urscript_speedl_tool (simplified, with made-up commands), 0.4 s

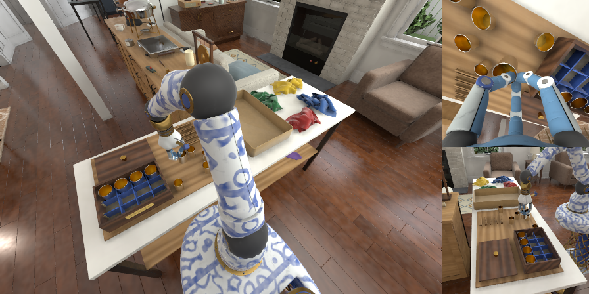R -195 602 451, 6 100 1, -90 6 -43, 0, tips 0 -8 146, 6 5 145, -5 5 145. Base. Camera 756, 0 77 64, 100 0 0

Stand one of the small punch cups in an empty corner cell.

speedl(in_tool([0.117, 0.200, -0.006, 0.07, 0.02, 0.58]), a=5)
rq_move(234)
set_thumb([0.000, 0.000, 0.000])
set_index([0.000, 0.000, 0.000])
set_middle([0.000, 0.000, 0.000])
set_base([0.000, 0.000, 0.000])
